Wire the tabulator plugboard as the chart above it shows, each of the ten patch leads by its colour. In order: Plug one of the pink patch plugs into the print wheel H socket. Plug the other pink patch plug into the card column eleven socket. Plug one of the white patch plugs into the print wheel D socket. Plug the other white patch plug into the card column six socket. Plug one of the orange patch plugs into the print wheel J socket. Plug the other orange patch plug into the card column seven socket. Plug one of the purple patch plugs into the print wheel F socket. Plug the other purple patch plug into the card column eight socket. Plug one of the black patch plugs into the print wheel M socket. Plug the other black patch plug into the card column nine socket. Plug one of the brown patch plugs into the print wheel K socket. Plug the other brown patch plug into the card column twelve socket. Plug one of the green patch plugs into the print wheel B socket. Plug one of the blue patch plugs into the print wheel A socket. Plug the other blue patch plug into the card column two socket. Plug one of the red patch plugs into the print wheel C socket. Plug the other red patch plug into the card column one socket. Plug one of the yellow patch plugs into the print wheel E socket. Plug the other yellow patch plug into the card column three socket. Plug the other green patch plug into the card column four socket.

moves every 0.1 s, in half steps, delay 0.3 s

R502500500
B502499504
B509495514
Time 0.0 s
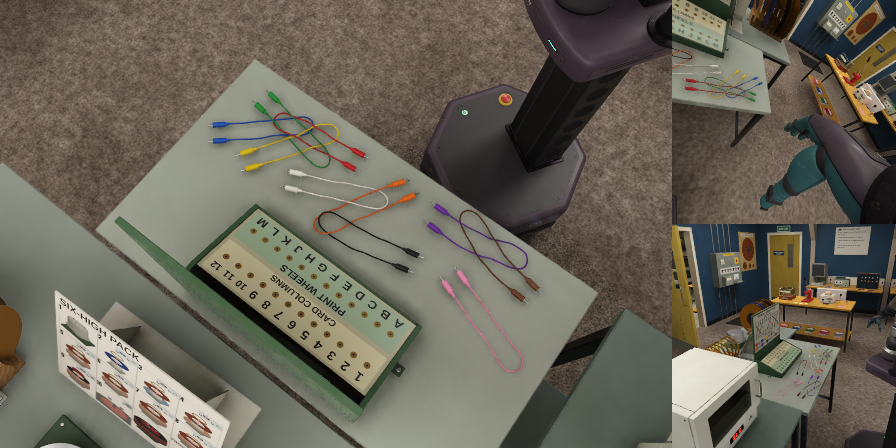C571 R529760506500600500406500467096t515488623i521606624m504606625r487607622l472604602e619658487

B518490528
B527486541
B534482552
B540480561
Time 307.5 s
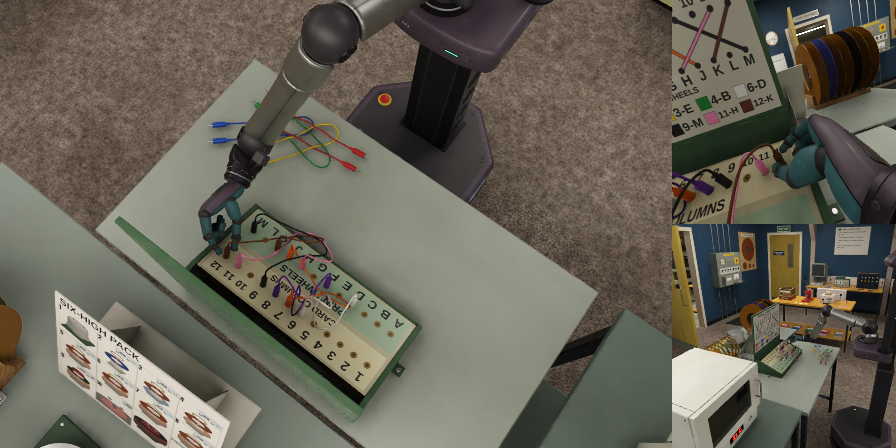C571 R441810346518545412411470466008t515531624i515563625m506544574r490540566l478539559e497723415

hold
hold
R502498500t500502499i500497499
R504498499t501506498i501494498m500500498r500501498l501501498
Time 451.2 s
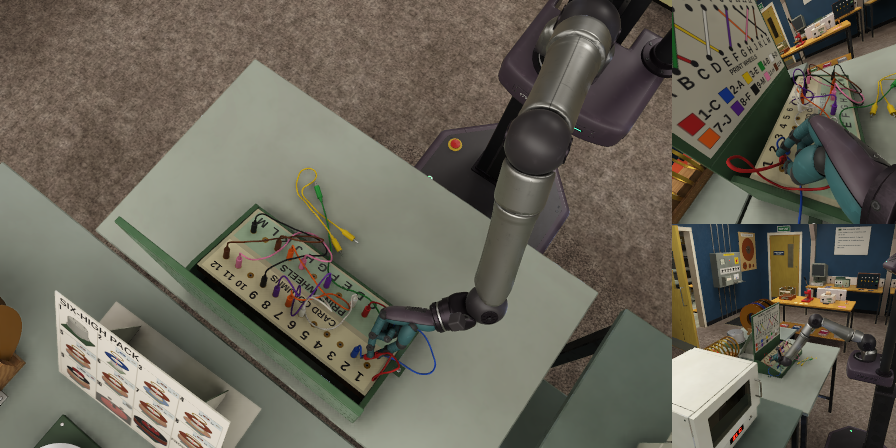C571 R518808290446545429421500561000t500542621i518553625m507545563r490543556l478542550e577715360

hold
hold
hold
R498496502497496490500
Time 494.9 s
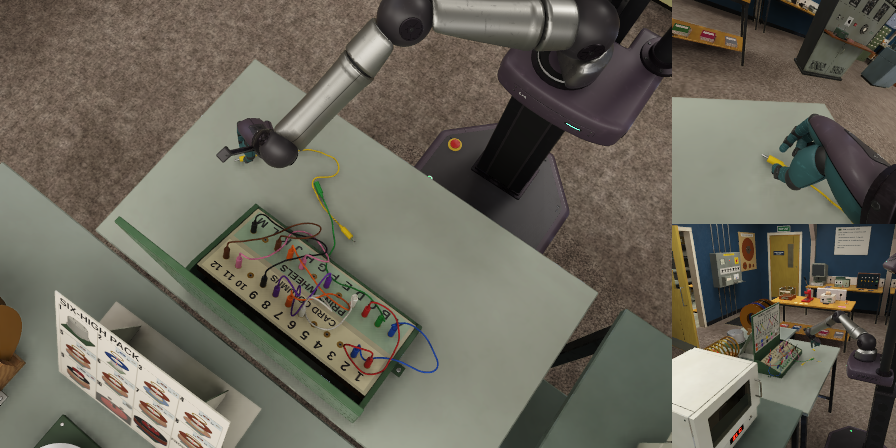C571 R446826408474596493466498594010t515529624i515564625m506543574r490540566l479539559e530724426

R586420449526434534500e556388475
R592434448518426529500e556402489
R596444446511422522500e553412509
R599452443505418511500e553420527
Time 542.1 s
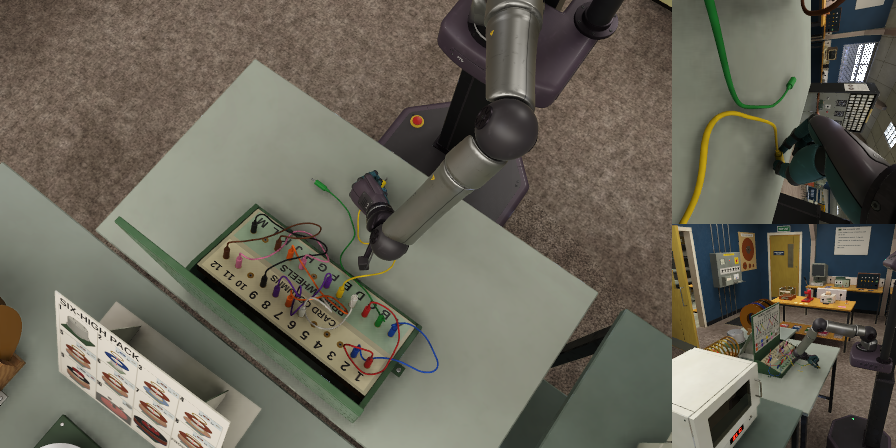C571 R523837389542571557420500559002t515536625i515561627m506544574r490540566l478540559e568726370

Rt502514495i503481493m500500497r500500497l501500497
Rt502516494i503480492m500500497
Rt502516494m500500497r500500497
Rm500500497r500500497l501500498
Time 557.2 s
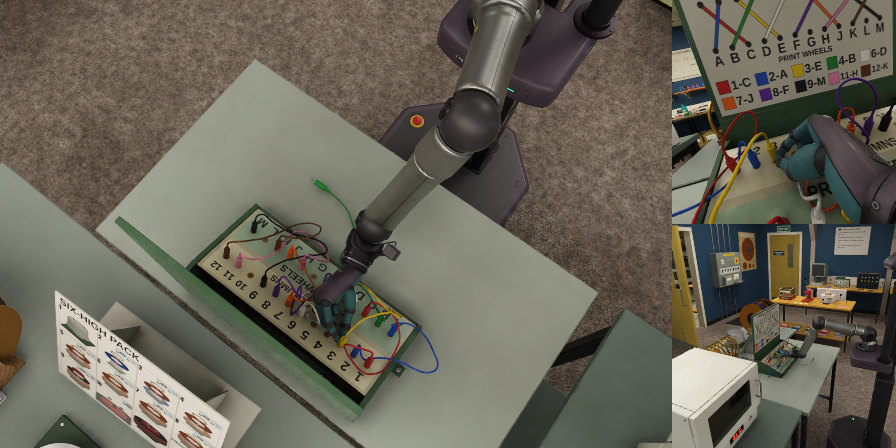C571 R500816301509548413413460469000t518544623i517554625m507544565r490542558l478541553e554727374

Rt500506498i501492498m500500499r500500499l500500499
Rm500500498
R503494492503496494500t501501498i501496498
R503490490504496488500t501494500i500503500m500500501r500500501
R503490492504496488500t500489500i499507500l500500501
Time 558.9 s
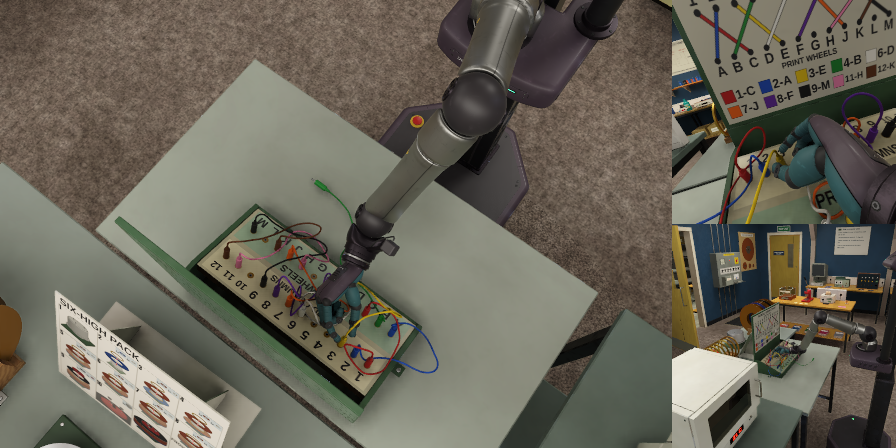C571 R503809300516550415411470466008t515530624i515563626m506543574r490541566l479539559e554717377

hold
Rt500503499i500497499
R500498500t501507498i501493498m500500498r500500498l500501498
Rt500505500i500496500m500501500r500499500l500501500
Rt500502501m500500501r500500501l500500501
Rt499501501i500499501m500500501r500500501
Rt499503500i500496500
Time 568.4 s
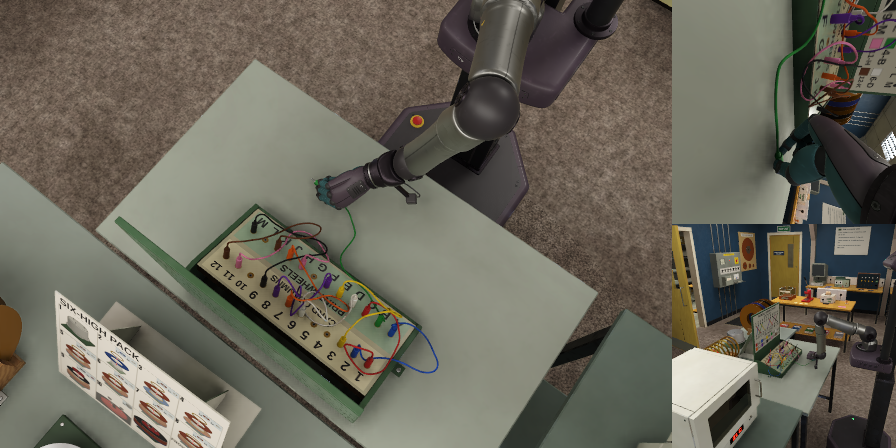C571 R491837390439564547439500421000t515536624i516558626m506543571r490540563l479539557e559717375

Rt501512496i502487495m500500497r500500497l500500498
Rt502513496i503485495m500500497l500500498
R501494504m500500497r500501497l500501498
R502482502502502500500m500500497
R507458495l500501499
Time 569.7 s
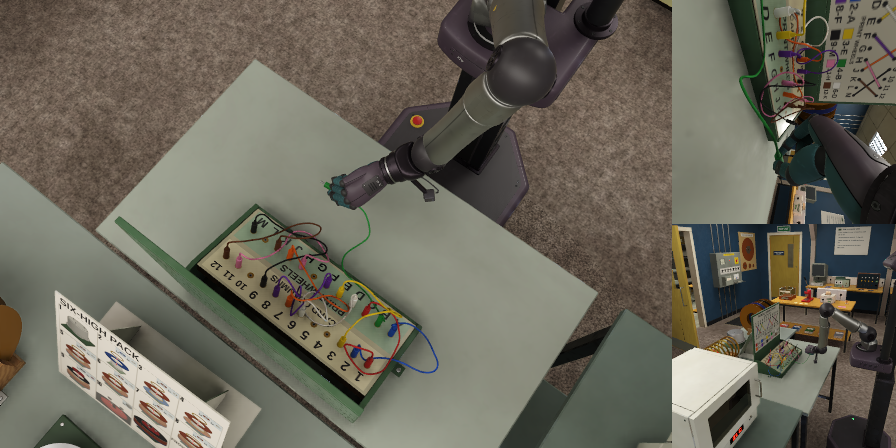C571 R500814377431567528448482417001t515535624i516558626m507545565r490542557l478541552e569697383

R526450411432442469500t502513496i502487496m500500498
R516456409439440457500t501514496i502486495
R508462410447438446500
R498468409460438438500r500500499
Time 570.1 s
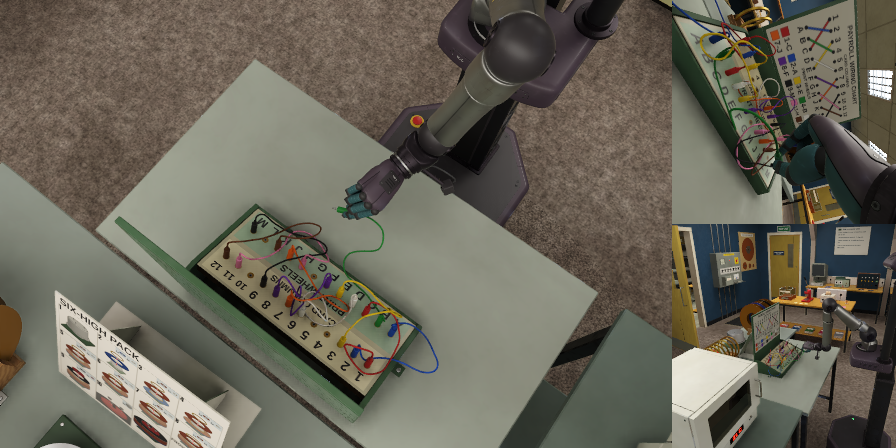C571 R507804360435573481470451418001t515535624i516558626m507545564r490543557l478541552e563692388

R488474408473438434500t502514495
R480478407487440432500
R472484405499442429500
R462490404513446433500e434542511
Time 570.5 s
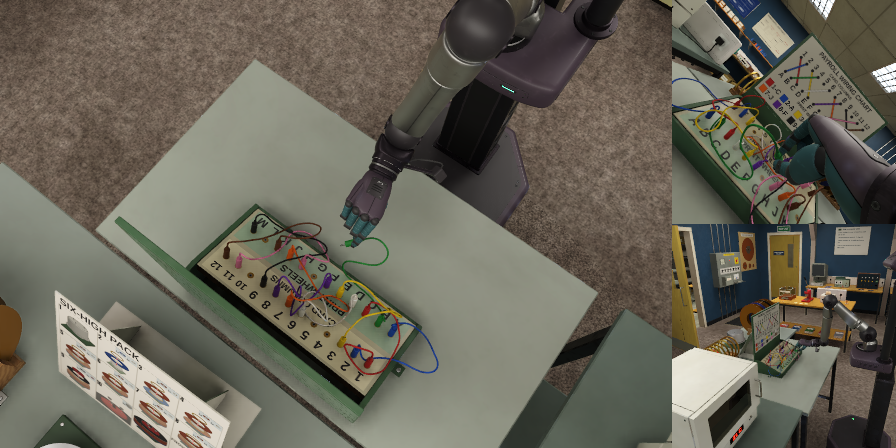C571 R509798342473578444479439424001t515535625i516557626m507545563r490543556l478541551e548690396

R455498399523450436500e443566488
R449508400532456446500
R447520402534464454500
R448530408533472466500
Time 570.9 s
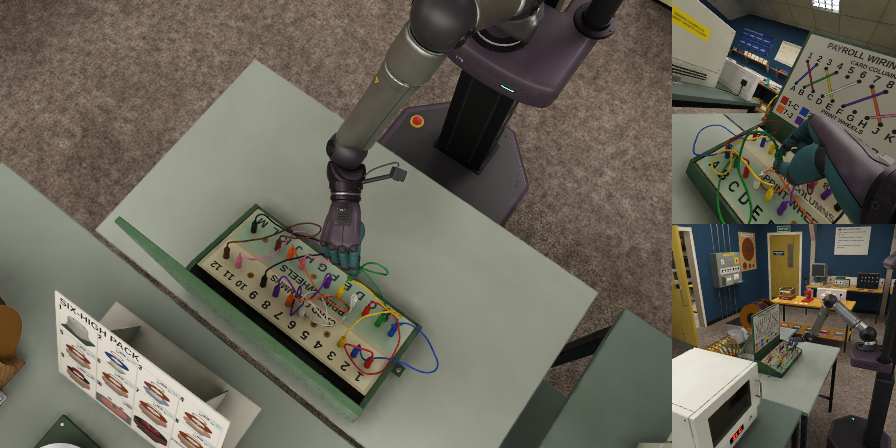C571 R507796325522581445482448416001t515535624i516557626m507545563r490543556l478541551e537696399

R454540421525482477500
R464546439516490488500
R477540461
R487530478
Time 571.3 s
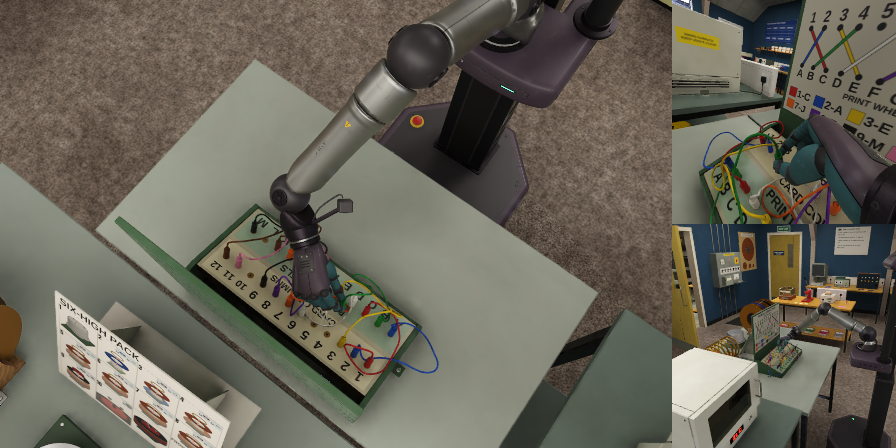C571 R499801310549581467489468406001t515535624i516557626m507545563r490543556l478541551e530715392

R493516491
Rt501510497i502489496l501501500
Rt500506498i501492497
Rm500500501r500500501l501500501
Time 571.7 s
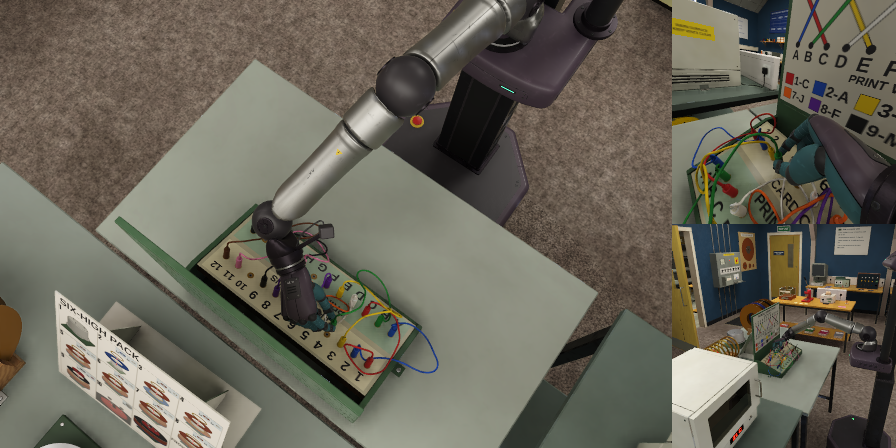C571 R496807305551581470491471405001t515535624i516557626m507545563r490543556l478541551e528726390

R500498502498500500500i501492498m500500502r500500502
Rt501508498l500499502
hold
hold
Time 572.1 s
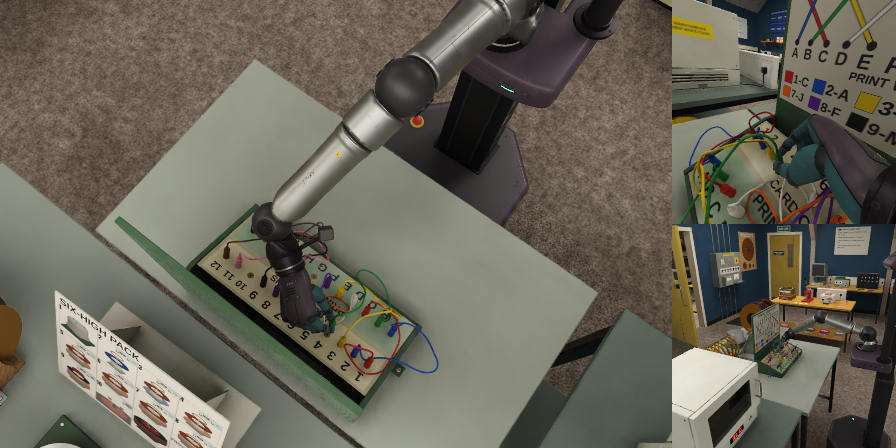C571 R496807305551580470491471405002t515534624i516557626m507545564r490543557l478542552e528726390

R498500502
R494500499
R494502499
R496504499
R498506500
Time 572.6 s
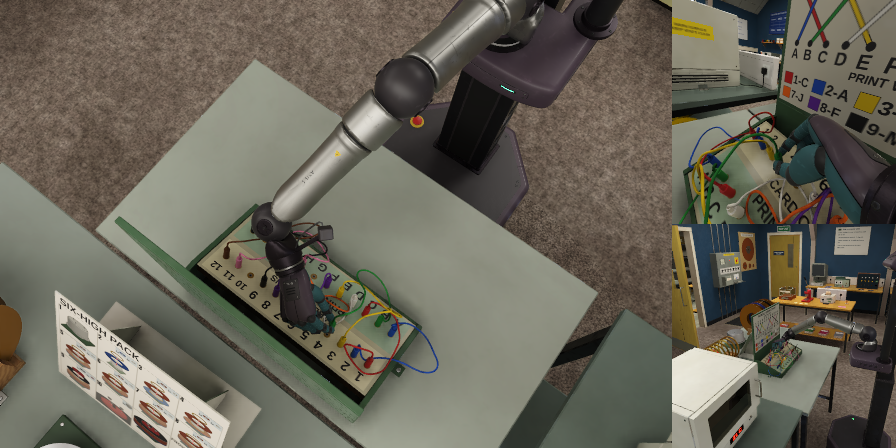C571 R495807305551580470491470405001t515534624i516557626m507545565r490543558l478541553e528727390

R498508500
R498510498
R498512500
hold
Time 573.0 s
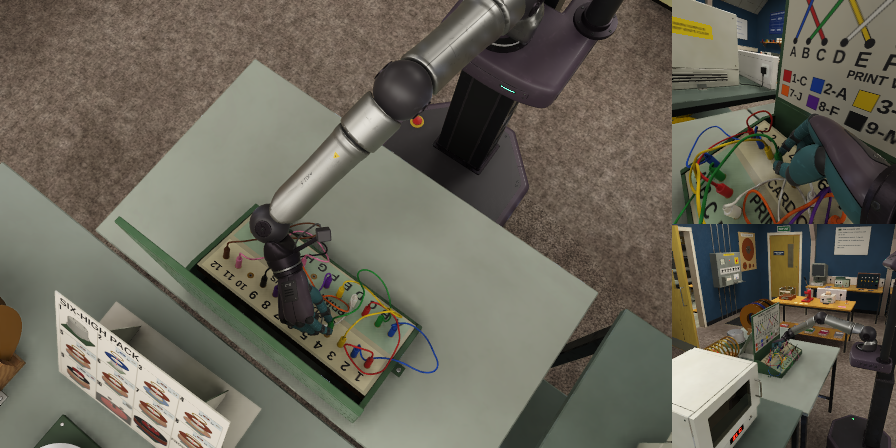C571 R495808304551580470491470405001t515534624i516557626m507545565r490543558l478541553e527729390

hold
Rm500500501r500499501
Rt501510498i502490497r500499500
Rt501511497i502489496m500500499r500500499l501500499
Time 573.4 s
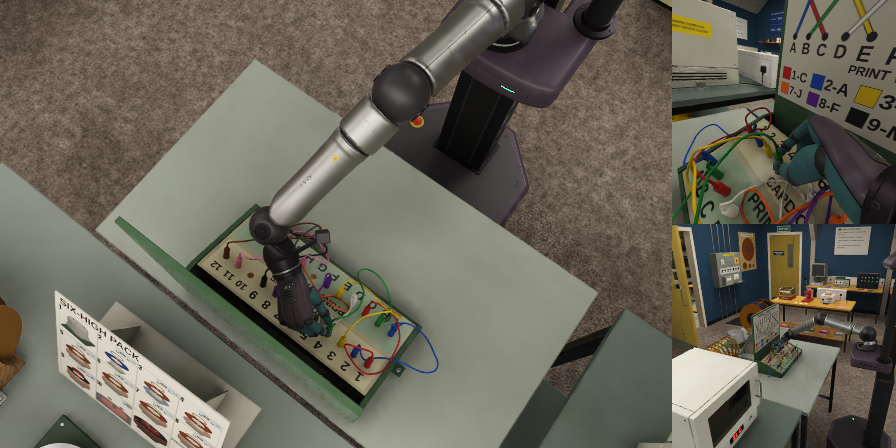C571 R494810304551580470491470405001t515534624i516557626m507545565r490543558l478541553e527730390

Rt501513496i502487495r500501498
R502502500t501516495i502484494m500500498l500501498
R502502500502500500500t501518494i503482493
R502504500500500500500r500500499
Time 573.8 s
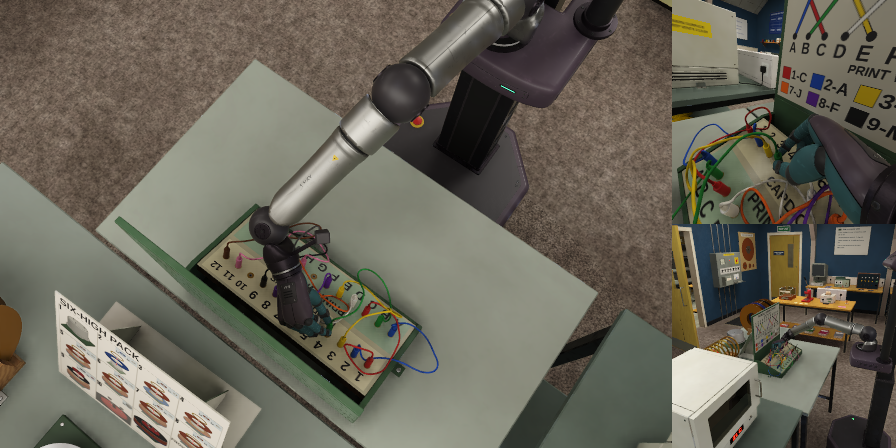C571 R494810304551580470491470405001t515535625i516557626m507545565r490542558l478541553e527731390

R502508500498500500500m500500499
R500512502494500501500
R498514502494500501500
R498514502494498501500
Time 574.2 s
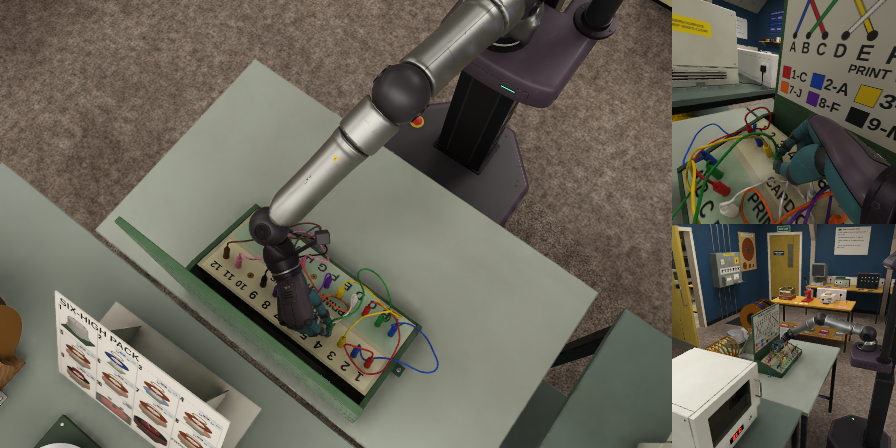C571 R494810304551580470491470405001t515535625i516557626m507545564r490543556l478542551e527731390

hold
hold
hold
R504502501502502500500t501518494
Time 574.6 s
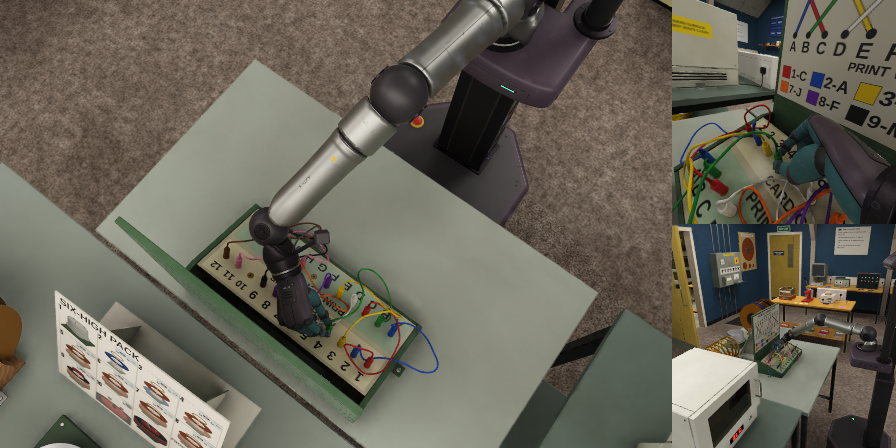C571 R494811303551580467491467406001t516535625i516556626m507545563r490543556l478542551e526733390

R506498501504502499500t500514495i502487495m500500501r500500501l501499501
Rt500505498i501496498m499500504r500499504l501498504
R506498501t499497499i499505499m499500507r500498508l500499505
R504496503502500500500t499496500i499506500m500499509r500499505l500498507
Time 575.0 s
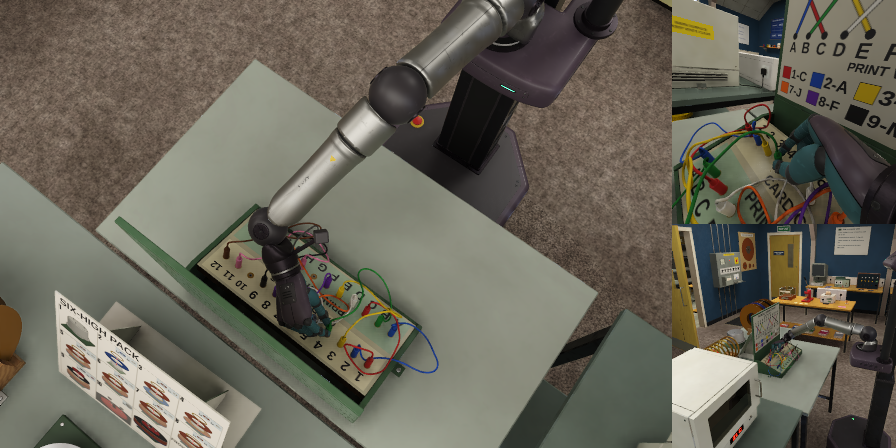C571 R494811303551580467491467406001t516535625i516557626m507545563r490543556l478542551e526733390

R503494504t499496500i499506500
R505486507502500500500i500503500m500499504r500500502l501499503
R507482509502500500500t500499500r500499503
R509480507502500500500
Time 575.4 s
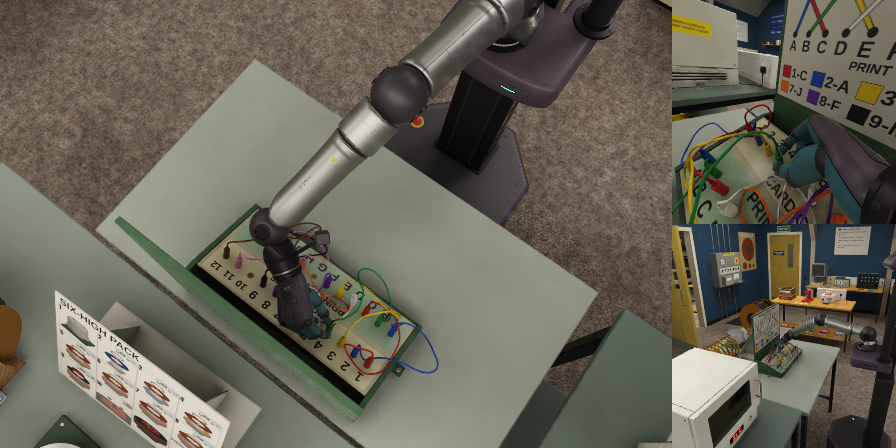C571 R494811303551580469491469405006t515532624i515561625m506544571r490541563l478539558e526732390

R507482507
R505488507
hold
hold
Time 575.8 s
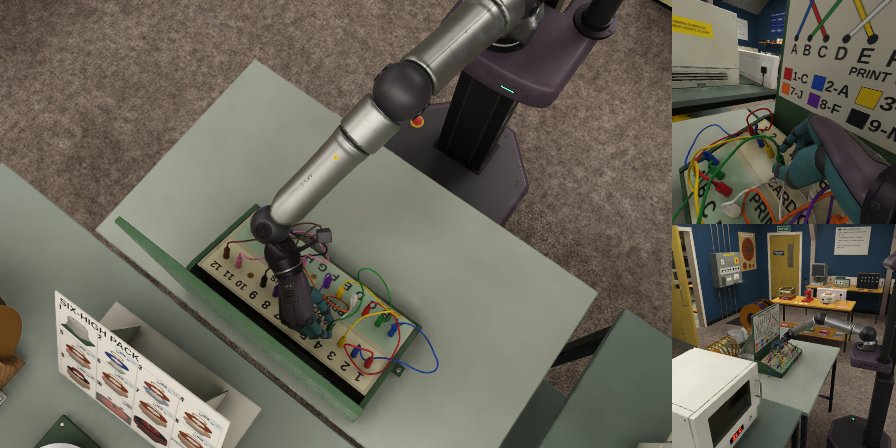C571 R495809304551580470491470405008t515530624i516563625m506543574r490540566l479539559e528728390

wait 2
R500498500t501502500i500499500
R498498500t501507499i501495499m500500498r500500498l500501499
Rt500505500i500496500m500500501r500500501l500500501
Rt500504500m500500501r500500501l500500501
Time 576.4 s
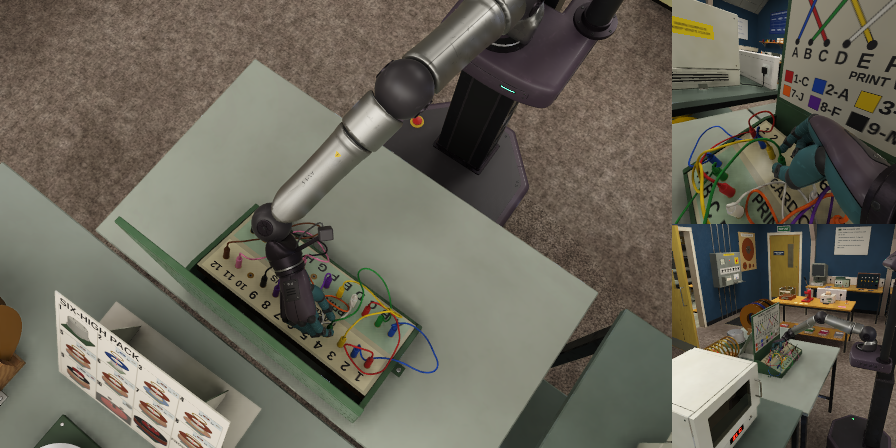C571 R496807305551580470491470405007t515531624i516563625m506543574r490540566l479539559e528727390

Rt500502501i500498501l500500501
Rt500503500i500497500
Rt499504500i500496500
Rt499505500i500495500
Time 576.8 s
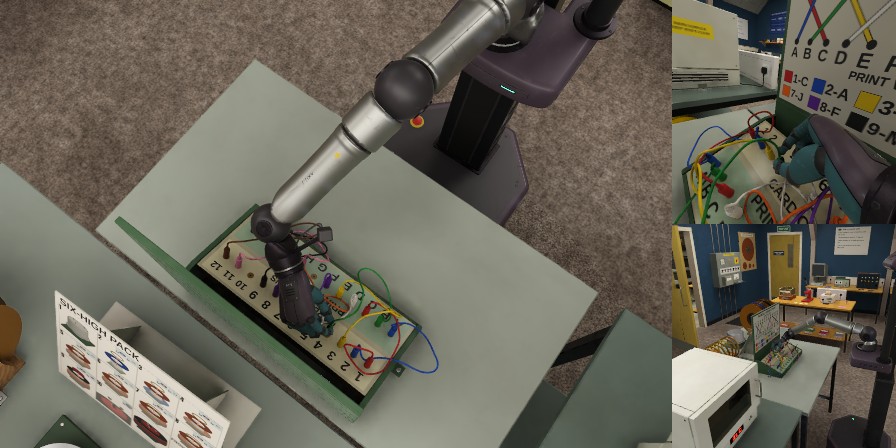C571 R495807304551580470491470405000t515536624i516559625m506543574r490540566l479539560e528727390

Rt500502499i500499499
Rt501505498i501495498m500500498r500500498l500500498
Rt501508497i501492497m500500497r500500497l501500497
Rm500500497
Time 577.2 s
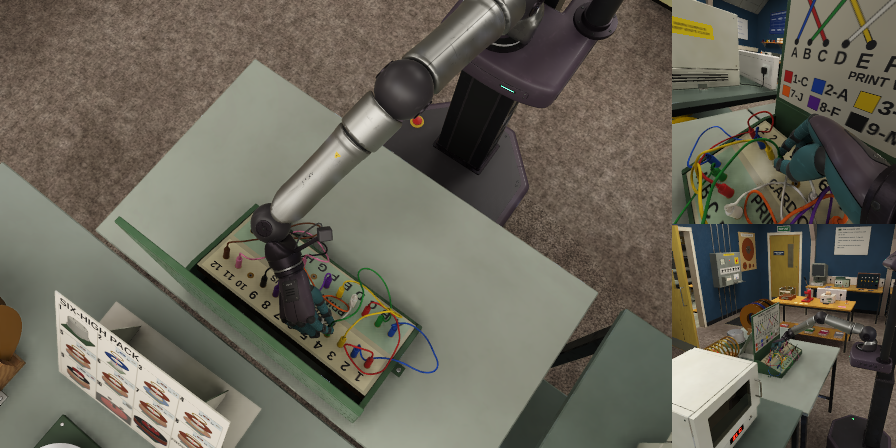C571 R495807304551580470491470405000t515538625i516557626m506543574r490540566l479539560e528727390

R500502502498500500500m500500497r500500497l501501497
R500508502496500499500m500500497r500500497
R498512502494500501500m500500497l500500498
R497518504490498501500t500508497m500500497r500500497l500500498
R496522503488498502500
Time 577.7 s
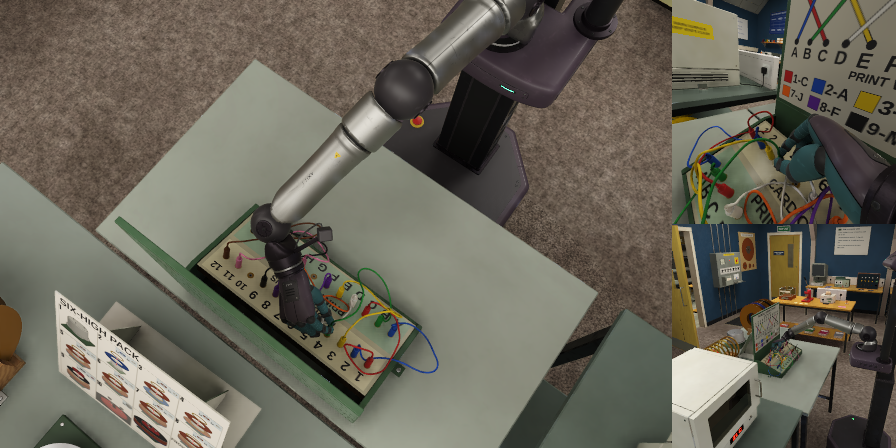C571 R495808304551580469491470405000t515538624i516556625m506544571r490540562l479540556e527728390

R494526503488498502500m500500497r500501497l500501498
R494530501488498502500
R494532501490498503500
R496526501m500501498r499501499l500501499
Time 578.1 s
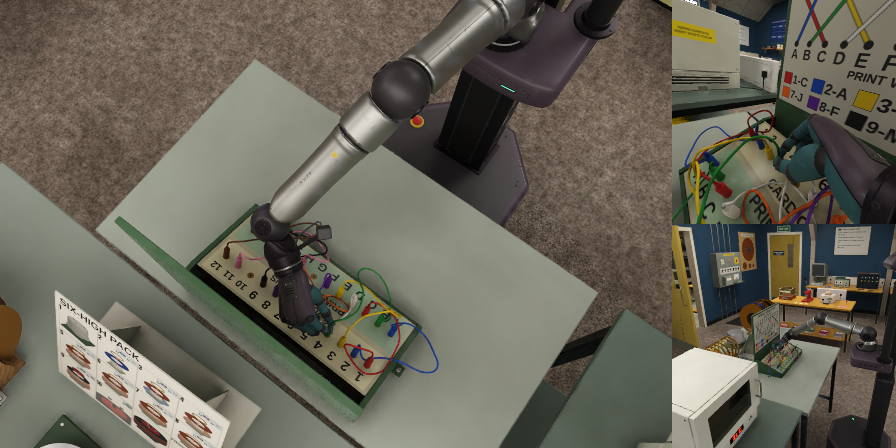C571 R495809304551579465492464407000t518539624i516556625m506544568r491540559l479540554e526731391

hold
hold
hold
R504506501510502499500
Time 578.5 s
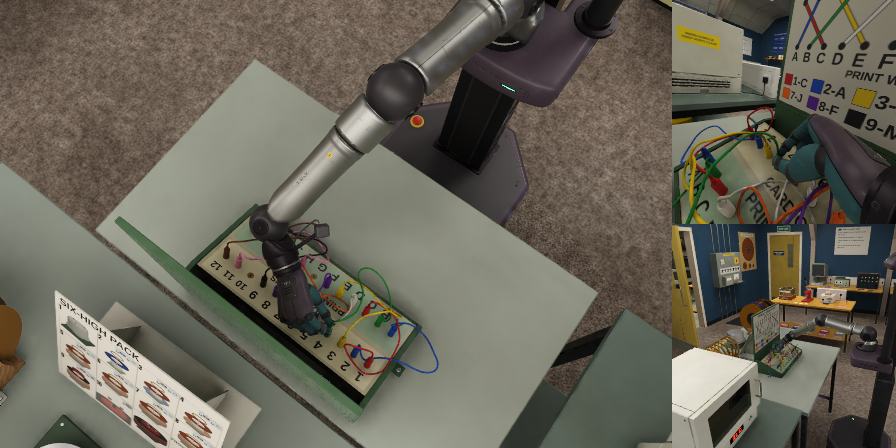C571 R494810304551577461494458409000t520539624i516556625m506545565r490541557l479541552e524734392

R508490501516504498500
R508488501516504498500
Rt497507498m500499500r500501500
Rt498503499i501496498m500500502r500500502l501500501
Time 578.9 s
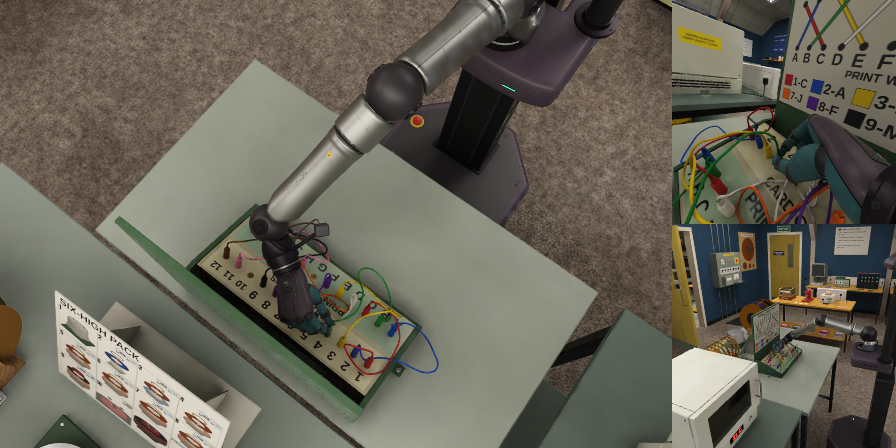C571 R494810304551577462493460409000t519539624i516556626m506545565r490541557l478542552e525732391

Rt498496500i500503499m500497505r500499506l501498505
Rt498491500i499508500m500499508r500499505l500499503
Rt499491500i499509500l500498505
R502498502i499506501m500501504r500500502l500499504
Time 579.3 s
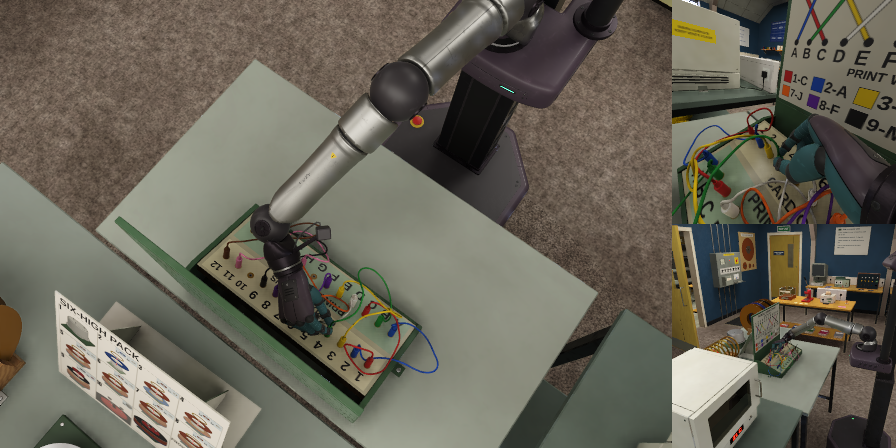C571 R495809304551579466492465407000t516538624i516556625m507545566r490542558l479542553e526730390

Rr500500502l501499503
Rr500500502
Rr500500502
hold
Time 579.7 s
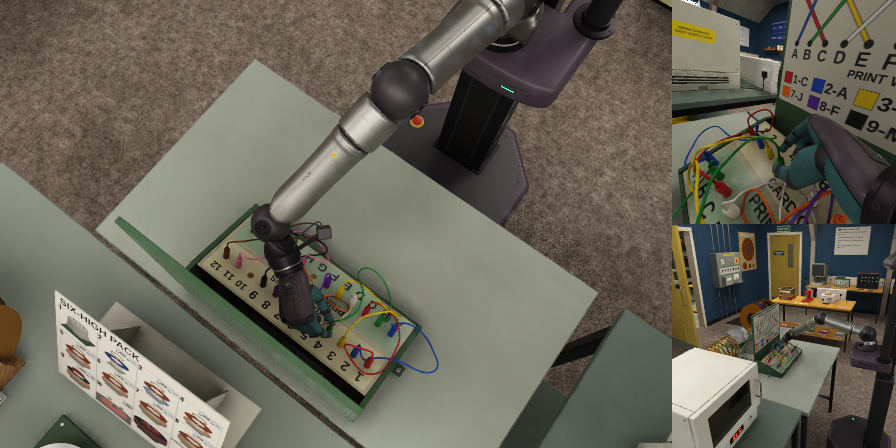C571 R495809304551579466492465407010t515529624i515565625m507544573r490541563l478539559e526729390

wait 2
R499488506
R496472514t500494500i500505499
R490448529t500483500i500517499
R485426548502504500500t500472500i499529500
